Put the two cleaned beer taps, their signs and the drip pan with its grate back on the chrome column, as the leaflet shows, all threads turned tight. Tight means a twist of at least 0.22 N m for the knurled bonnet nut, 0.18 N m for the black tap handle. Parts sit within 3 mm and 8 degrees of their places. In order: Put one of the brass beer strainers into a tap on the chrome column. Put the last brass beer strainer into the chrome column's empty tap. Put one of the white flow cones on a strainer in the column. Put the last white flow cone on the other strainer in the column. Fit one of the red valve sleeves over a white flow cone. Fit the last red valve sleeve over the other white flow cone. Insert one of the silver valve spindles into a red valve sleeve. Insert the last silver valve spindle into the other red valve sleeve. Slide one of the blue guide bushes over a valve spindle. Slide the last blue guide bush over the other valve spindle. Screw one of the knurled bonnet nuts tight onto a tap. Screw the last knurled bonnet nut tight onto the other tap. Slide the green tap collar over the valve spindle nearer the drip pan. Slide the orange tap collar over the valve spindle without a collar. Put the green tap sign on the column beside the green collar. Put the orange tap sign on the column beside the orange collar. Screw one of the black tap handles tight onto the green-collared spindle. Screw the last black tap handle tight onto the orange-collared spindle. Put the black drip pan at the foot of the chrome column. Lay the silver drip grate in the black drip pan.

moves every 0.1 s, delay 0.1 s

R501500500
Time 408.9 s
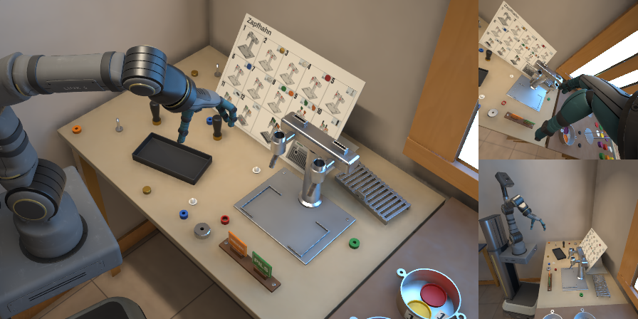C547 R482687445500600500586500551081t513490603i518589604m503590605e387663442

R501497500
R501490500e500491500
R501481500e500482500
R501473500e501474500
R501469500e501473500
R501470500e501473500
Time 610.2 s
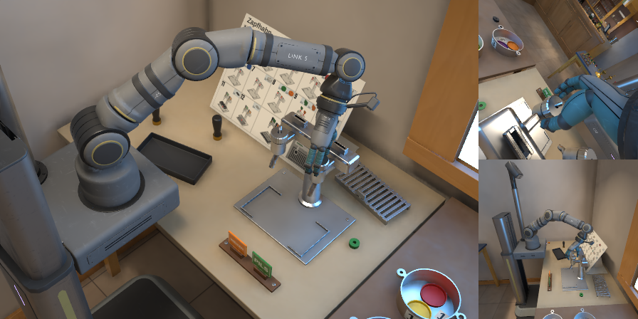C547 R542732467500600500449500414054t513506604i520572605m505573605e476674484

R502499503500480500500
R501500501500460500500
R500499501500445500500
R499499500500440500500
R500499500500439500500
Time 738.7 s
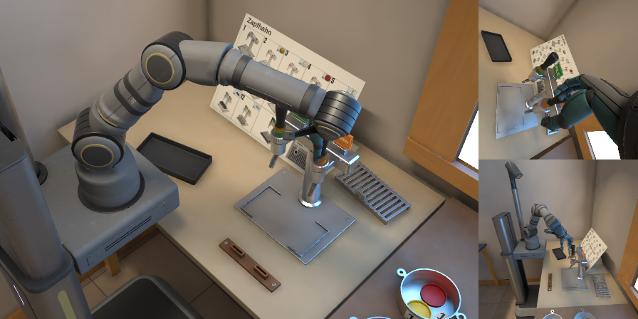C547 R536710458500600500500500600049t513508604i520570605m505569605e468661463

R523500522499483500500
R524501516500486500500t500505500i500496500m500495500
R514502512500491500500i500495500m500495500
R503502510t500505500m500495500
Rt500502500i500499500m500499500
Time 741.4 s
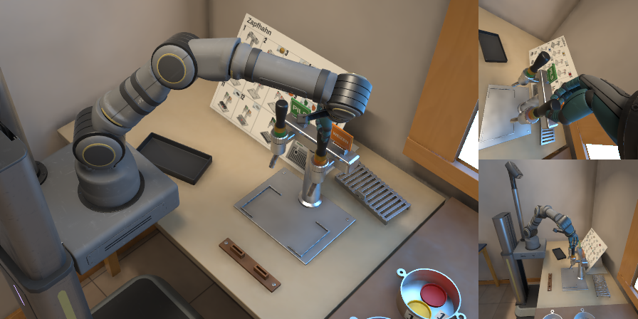C547 R542710468500600499509501600019t512522605i520552606m504554605e469662467

R501500501500530500500
R501500501500530500500
R501500501500530500500
R501500501500530500500t504526490i497487495
R501500501500529500500t504522492i497489496m501491496
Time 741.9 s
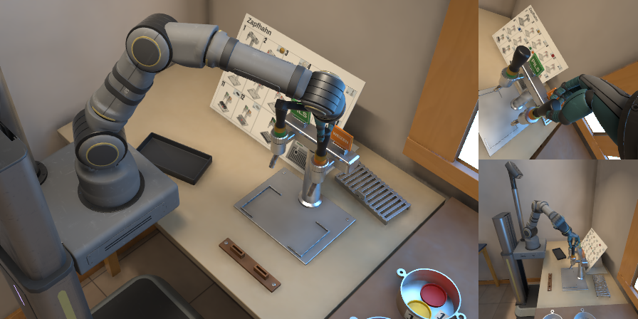C547 R542710468500600499551501586019t511522605i521552605m504554605e458655469

R501500500500529500500t505523492i497488496
R501500500500529500500t505522493i497489496
R501500500500530500500
R501500501500530500500
R501500501500530500500t504524492i498487495m499490496
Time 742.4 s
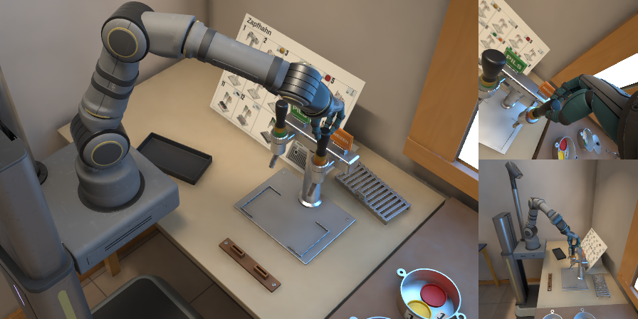C547 R542711468499600500583501556019t512521604i520552606m506554605e448650469

R501500501500530500500t505526491i497486495m499489496
R501500501500530500500t505529489i497485494m499488495
R501499501500530500500t506530488i497484494m499487494
R501499500500530500500
R501500501500530500500i497484494
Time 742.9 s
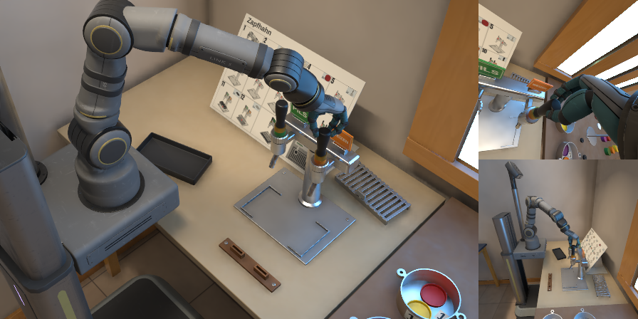C547 R543711468499600500599501514019t512522604i522552605m506554605e441648469

R501500501500530500500
R501500501500530500500
R501500501500530500500e500502514
R501499501500530500500
R501499501499530500500
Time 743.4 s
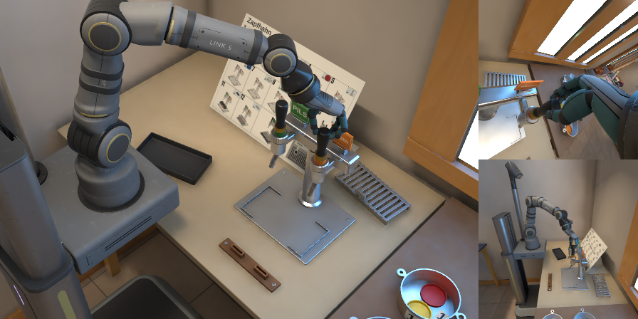C547 R543711467500600501596500470019t512522604i521552606m505554605e440648473

R501500501499530500500
R501500501499530500500
R501500501500530500500
R501499501500530501500
R501499500500531501500t507530488
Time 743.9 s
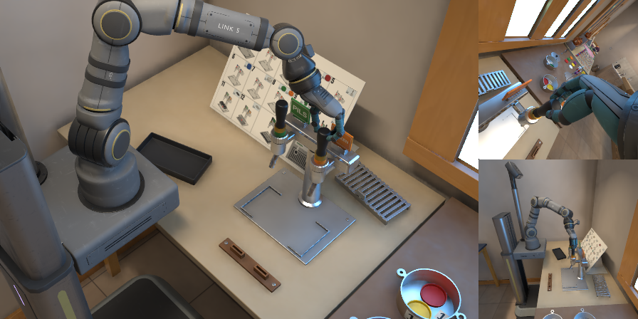C547 R543711467500600501574500432019t512522604i521552606m505554605e444652484

R501500501500531501500
R501500501500530500500
R501500501500530500500
R501500501500530500500
R501500501500531501500
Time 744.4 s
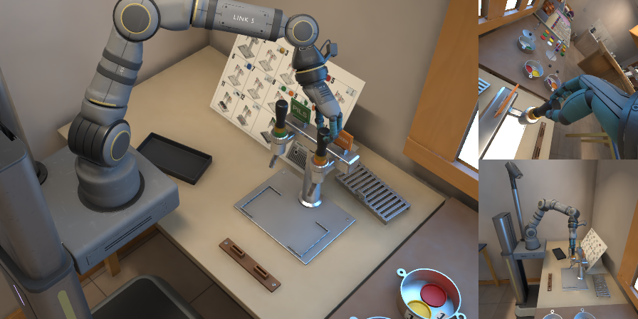C547 R543711467501600501537500407019t512522604i521552606m505554605e452659494

R501500501500530501500
R501500501500530501500
R501500501500530500500t508530488i496483493m499486494
R501500500501530500500
R501500500501530501500
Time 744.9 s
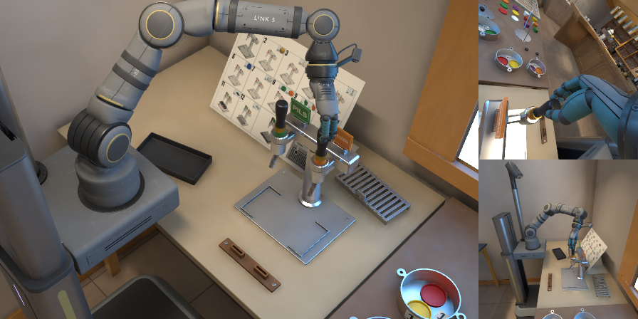C547 R543711467501600500493500400019t513522604i520552606m505554605e463668497

R501500501501530501500
R501500501500527501500
hold
R501500501501508501500
hold
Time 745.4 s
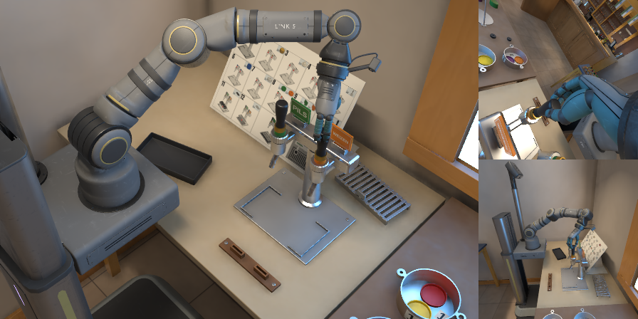C547 R542711467501600500462500408019t514522604i520553606m505554605e472675494

hold
hold
R501500500500500500500
Rt505529488
hold
hold
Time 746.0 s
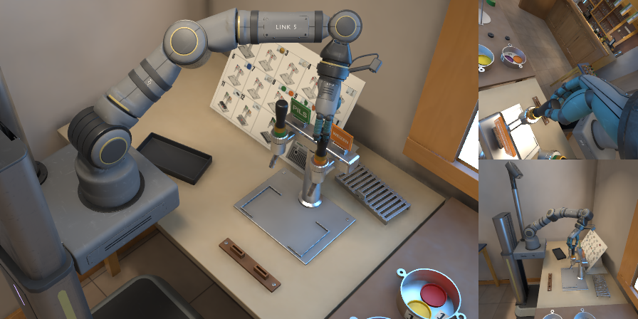C547 R542710467501600500461500408020t514522605i520553606m505554605e473675494

Rt503521493i498488496m500491496
Rt501506499i499496499m500497499
Rt500499500i500501500m500501500
Rt500499500i500501500m500501500
Rt501499500i500502500m500502500
Rt501498500i500502500m500502500
Rt500495499i500508499m500506499
Rt499492499i500510499m501511499
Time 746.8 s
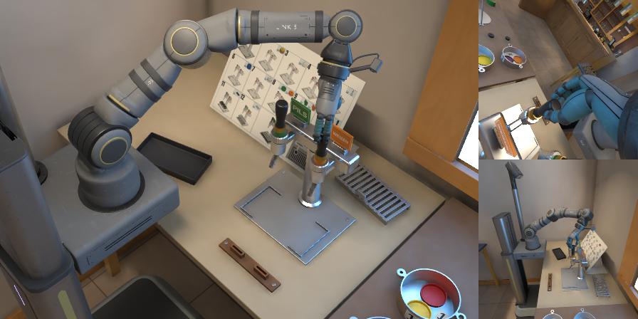C547 R543710467501600500461500408027t514518605i520557606m504558605e473675494

Rt499495500m501508500
Ri500504500m501504500
hold
Rt499501500m500499500
R501499501500495500500
R501499501500477500500
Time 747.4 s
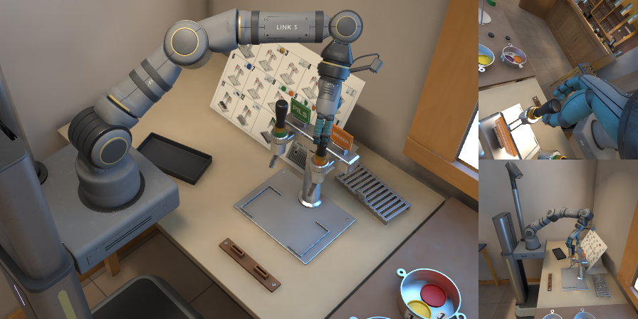C547 R543711467500600500462500408039t513514604i520565605m505565605e473675494

R501499501500457500500
R500499500500443500500
R500500500500438500500
R500500500500437500500
R500501501500437500500
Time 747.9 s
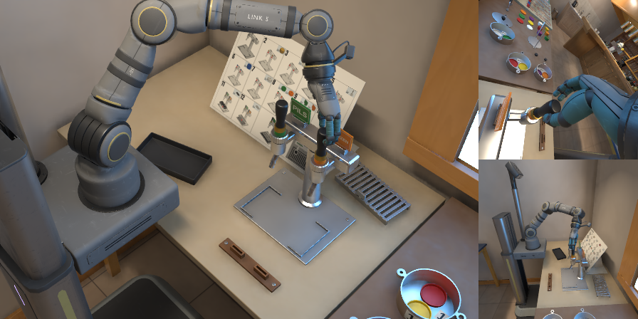C547 R543710467500600501536501407038t513514604i520565605m505565605e453659494

R500500502500437500500
R500501502500437500500
R501500501500437500500
R500500501500437499500
R500498500500439499500
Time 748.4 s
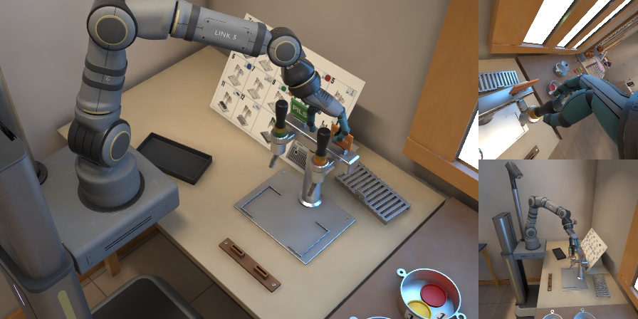C547 R543711468498600500597502474038t513514604i520565605m505564605e441648473

R500498500500441499500
R501498499501441500500e519504492
R502499500501439500500
R502499500501437500500
R501500501502436500500
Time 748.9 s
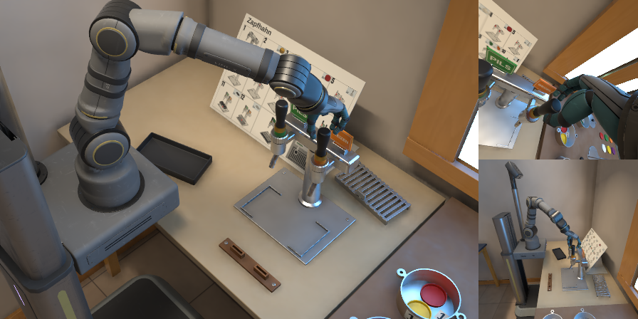C547 R542710468499600498581502559038t513514604i520565605m505564605e448650468

R501500501502436500500
R500500500502437500500
R500500499501437500500
R499501499500439501500
R500501499500456501500
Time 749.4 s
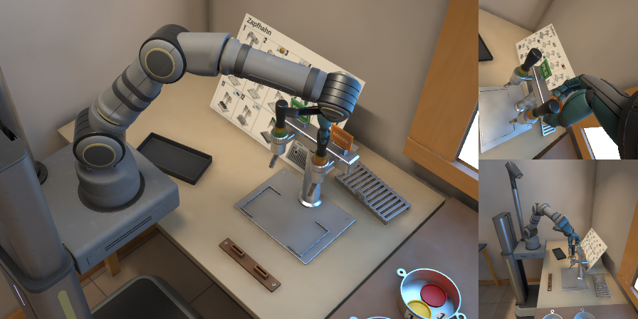C547 R542710468501600499500501600038t513514604i520565605m505564605e470663464

R500501500500476501500
R499500500
hold
hold
Rt500502500i500497500m500498500
Rt500505500i500495500m500496500
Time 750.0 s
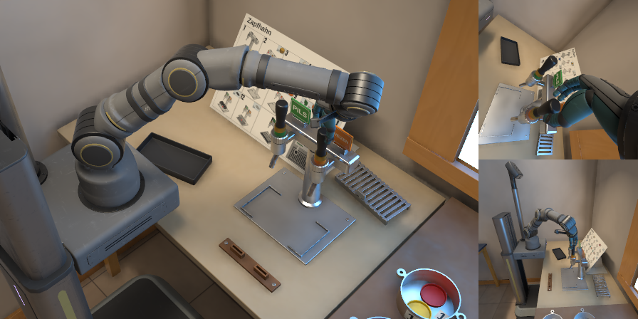C547 R542711467500600499479501598038t513514604i520565605m505564605e475668463

Ri500495500m500496500
Rt500505500i500495500m500496500
Rt500504500i500495500m500496500
Rt500504500i500494500m500496500
Rt500501500i500494500m500496500
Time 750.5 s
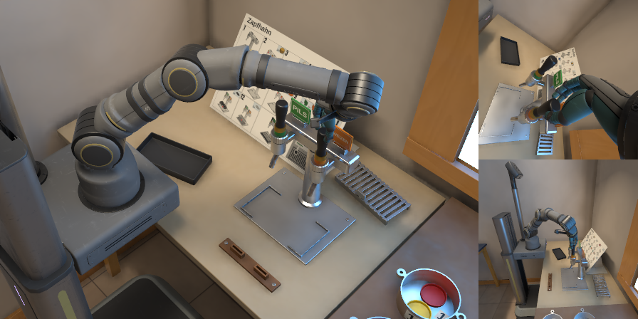C547 R542710467500600499479501598026t513520605i520557606m505559605e475668463

Rt500499500i500494500m500496500
Ri500499500m500496501
Rm500495500
Rt500505499i500495499m500499499
Rt501516496i499490497m500495497
R501500500500501500500t502523493i498487496m499492496
R501500500500509500500m499491496
R501500500500519500500i498487496
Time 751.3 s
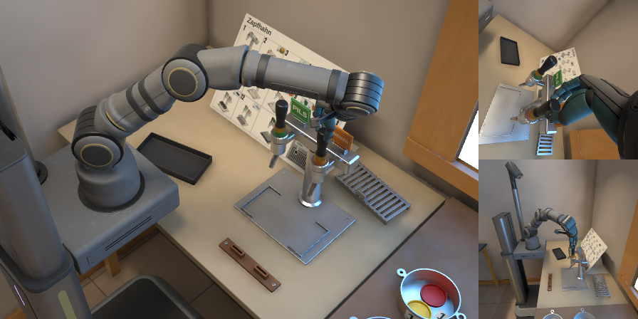C547 R542711468500600499480501598020t513521604i521553606m505554605e475668463

R501500501500526500500t502523493i497486495m500489496
R501500501500529500500t503526491i497484494m500488495
R501500501500530500500t503527490
R501500501500530500500t503525491i497485494m500489495
R501500501500530499500t502520494i498488496m500491497
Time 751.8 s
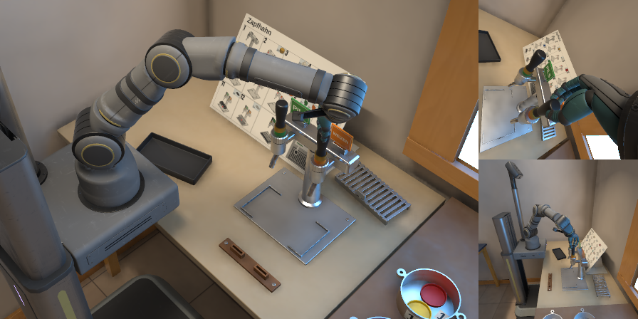C547 R542711468499600499518501598019t512521604i521552606m505554605e465659465

R501500501500530499500m500491496
R501500500500530500500t503521493i498488496
R501500500500530500500
R501500500500530500500
R501500501500530500500
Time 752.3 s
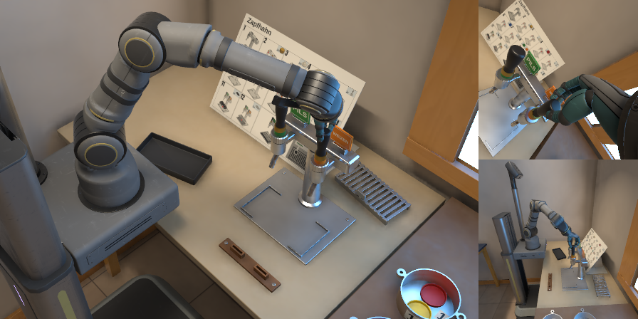C547 R542711468500600500559500581019t511521604i521552606m506554605e454653467

R501500501500529500500
R501500501500529500500
R502499500500529500500t506521493
R502499500500530500500t507523493m499490496
R502499500500530500500t508525491i497487495m499488495
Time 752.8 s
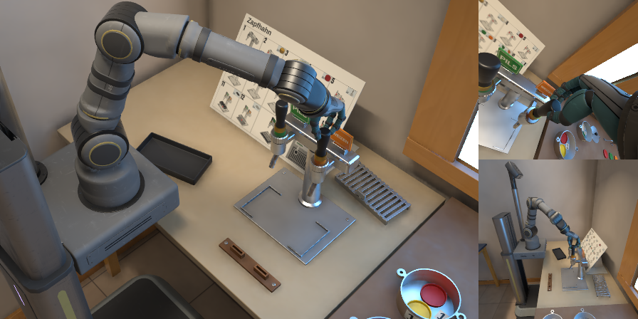C547 R542711468499600500588501548019t509521604i521551605m506554605e445649468

R502499500500530500500t509528489i497486494m499487494
R502499500500530500500t510529489i496485494m499486494
R501499500500530500500
R501499500500525499500t511529488
R501499499500519499500
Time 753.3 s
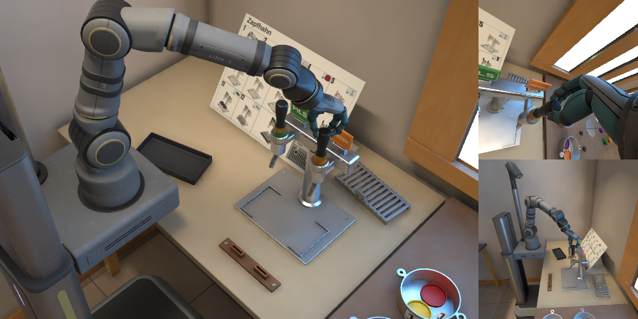C547 R543711468499600500600501506019t507521604i520551605m506554605e440648468

R501499499500514500500t514530488m498486493
R500500500500499500500
Rt516529488m498485493
hold
hold
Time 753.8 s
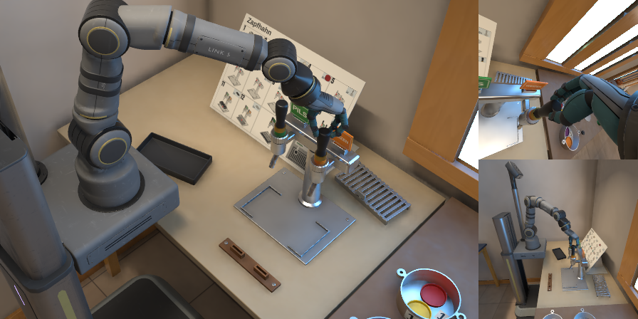C547 R543711468500600500600500499018t507522604i520551605m504554605e440648468

hold
R501500500t513524492i498487495m501489495
Rt506509498i499495498m501496498
Rt500499500i500501500m500501500
Rt500499500m499501500
Rt501499500i499502500m499501500
Rt501498500i499502500m499502500
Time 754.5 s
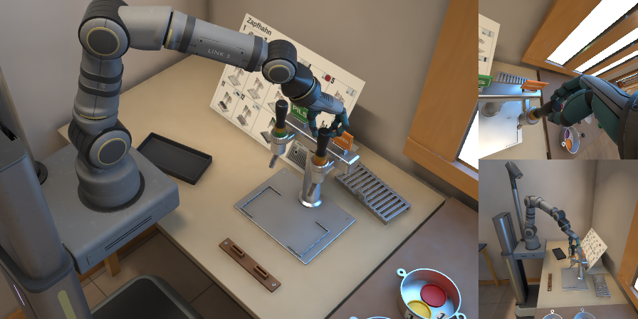C547 R543711468500600500600500499023t506519604i520553606m504556605e440648468

Rt502496500i500506500m500505500
Rt504491500i500514499m501511500
Rt504493500m501509500
Rt504496501i500508500m501506500
hold
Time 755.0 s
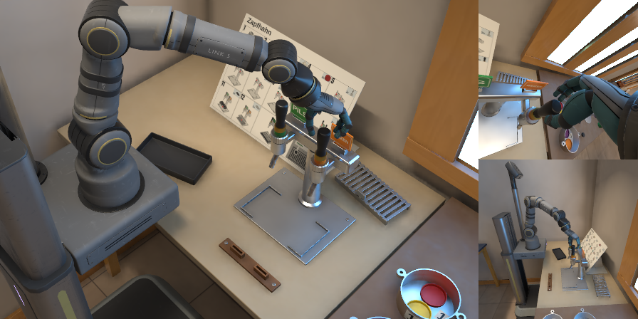C547 R543711468500600500600500499042t511512604i519567605m504566605e440648468

Rm501500500
R500498500t501501500i500499500
R500489501
R498478503500499500500
R488476516500494501500
R476483532499489501500
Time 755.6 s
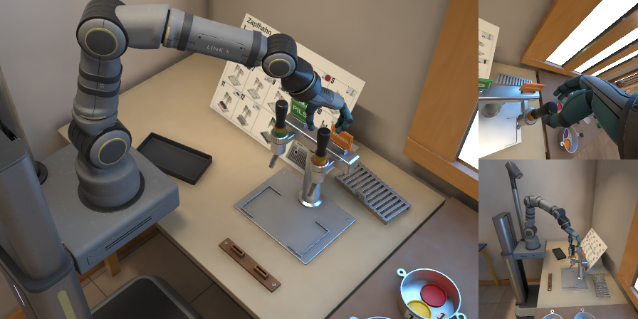C547 R542705469500600500600500500041t512513605i519566605m505566605e438647467

R465494546499484501500
R460504553499482501500
R459511555500481501500
R460515555500481501500
R461519554500482501500
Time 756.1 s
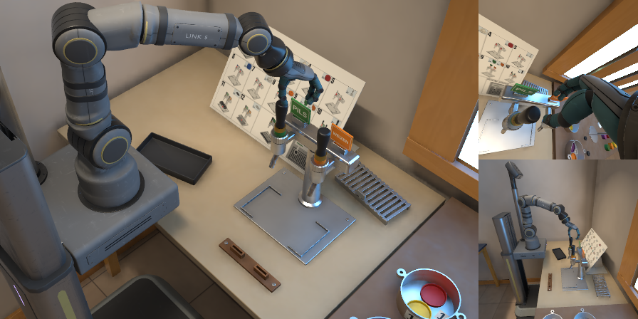C547 R526706491499600499597501526041t512513605i519566605m505566605e427647460

R462522553499483501500
R463527552499483502500
R464530551500483502500
R465534549501483501500
R465537547501484501500
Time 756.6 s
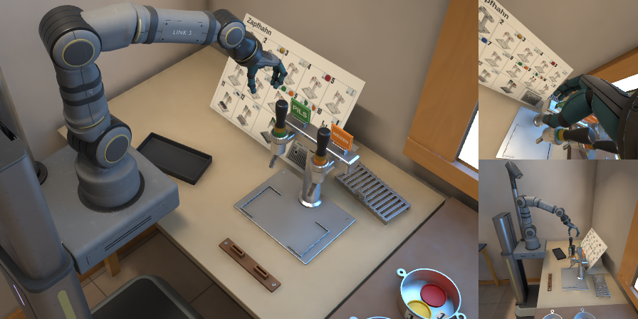C547 R510718513498600497587503549041t512513605i519566605m505566605e426647459

R465540544501484501500
R464542541501484501500
R463544538501484500500
R462546535501485500500
R460547531501486500500
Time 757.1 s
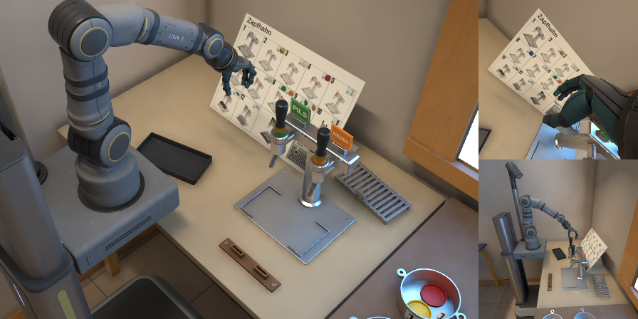C547 R494736531499600498573503568041t512513605i519566605m505566605e430646466

R459548529501487500500
R458548526501488500500
R458548525501489500500
R456548523501490500500e511510538
R456549522501490500500e511513542
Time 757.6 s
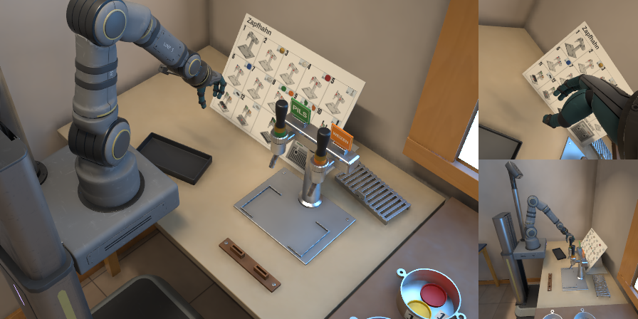C547 R476757543499600499559502580041t512513605i519566605m505566605e435649481

R456549520501491500500
R456548520501491500500
R459544518501493500500
R465538515501494500500
R478525509501496500500
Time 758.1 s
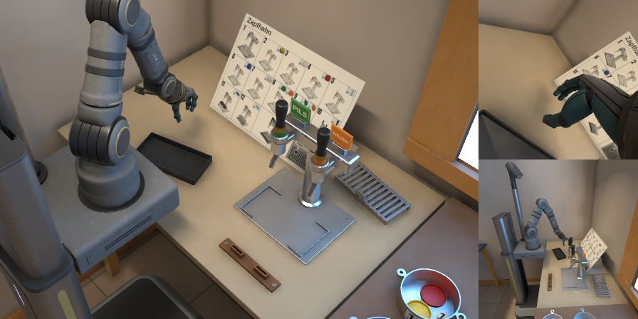C547 R458777551500600499549501587041t512513605i519566605m505566605e437658500

R489512504
hold
hold
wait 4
R502500499
hold
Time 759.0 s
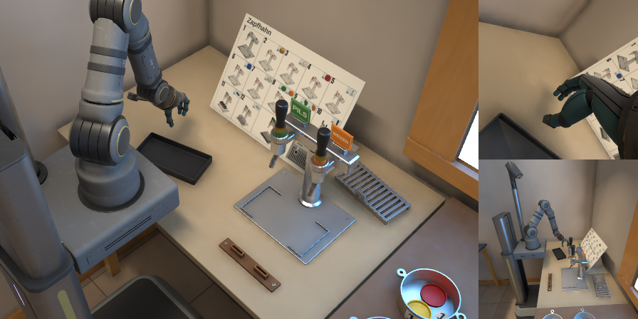C547 R455780552500600500548500588041t512513605i519566605m505566605e437660503

hold
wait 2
Rt500496501i501506500m500502500
Rt500482500i500520497m500513499
Rt499468494i499534490m499529495
Rt499464487i498535487m498536490
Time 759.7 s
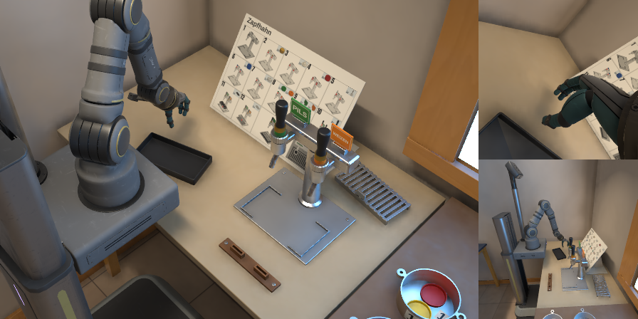C547 R456780552500600500548500588059t512503606i520578605m505573605e437660503

Rt500471484i498526486m498532487
Rt500484489i499514491
Rt501493494m500510494
Rt501498497m500504497
hold
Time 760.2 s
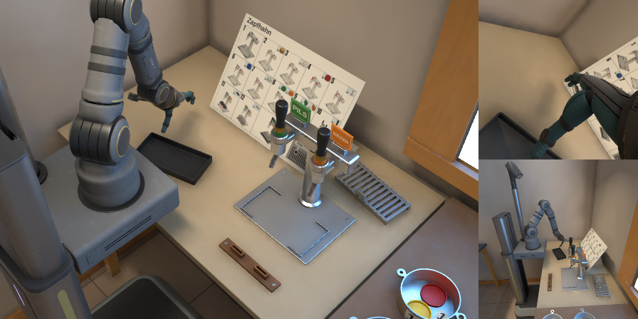C547 R456780552500600500548500588081t512469590i518610590m504610592e437660503

B494495500
B483485500
B470474500
B462467500
R500498498 B461466500
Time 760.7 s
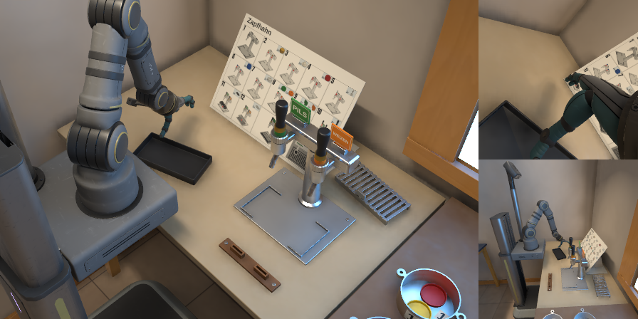C547 R455781542500600500548500588081t513469589i518610589m504611591e436660490

B466470500
B476480500
B489491500
hold
hold
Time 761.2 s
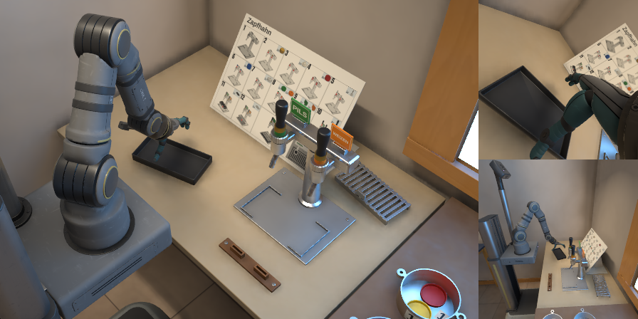C547 R453780525500600500548500588081t513469589i518610589m504611591e435660476

hold
hold
hold
hold
R501506500t500503503i500497503m500496503
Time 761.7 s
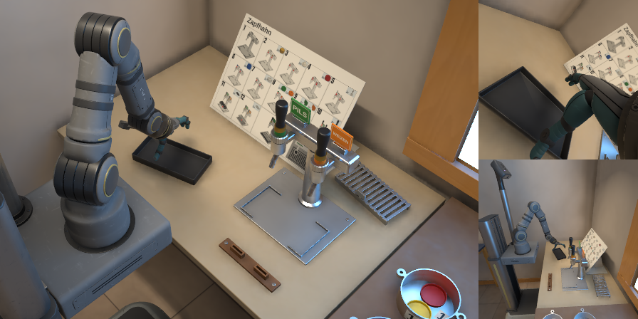C547 R453780526500600500548500588081t513469589i518610589m504611591e435660477

R501513500i500498502m500499501
R501518500t500508506i499494504m500496502
R500518501t500502502i500499501m500499500
R500512500t500506504i500494504m500496502
Rt500497498i501500500m500499501
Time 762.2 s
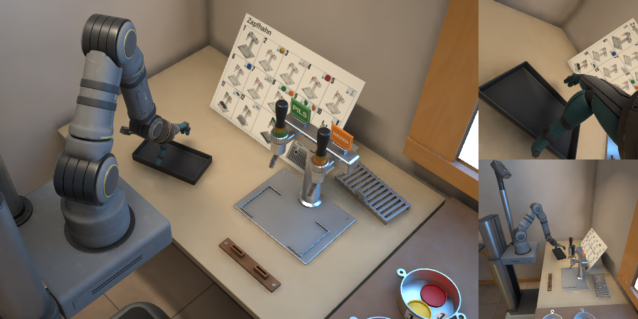C547 R453787526500600500548500588081t513475594i518606593m504607593e437664482

Rt500501501i500497502m500499501
Rt500509505i500492504m500496502
Rt500498499i500502499m500500501
R501501500m500501500
R501507500
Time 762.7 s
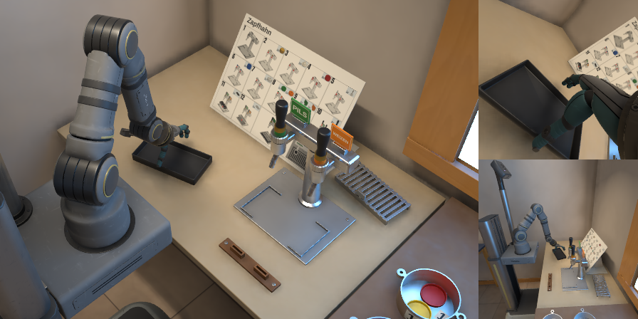C547 R453787526500600500548500588081t513476595i518604595m504606595e437665482

R501514501
R501518500
R501516500
R501510500
R501505500
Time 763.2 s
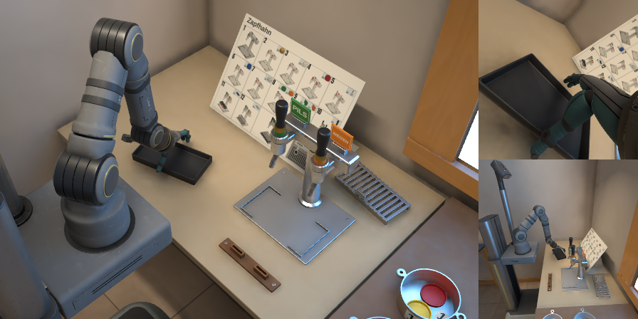C547 R453793526500600500548500588081t513472593i518606593m504607594e439669486

hold
Rt500503502i500497502m500498502
Rt500505504i500494504m500495504
Rt500505503
Rt500503502i500495503m500495503
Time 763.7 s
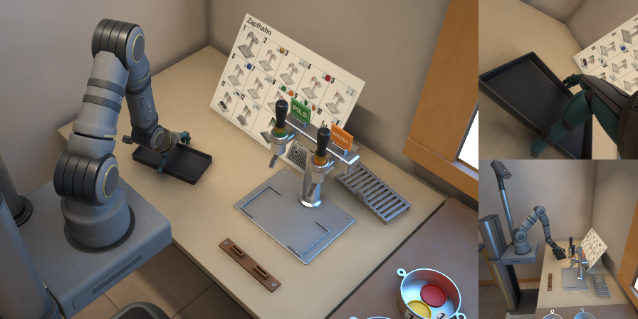C547 R453794526500600500548500588081t513476595i518602596m504603597e439670487

Rt500497498i500496503m500495504
Rm500495503
Ri500497502m500495503
Ri500496503m500495503
Ri500495503m500495503
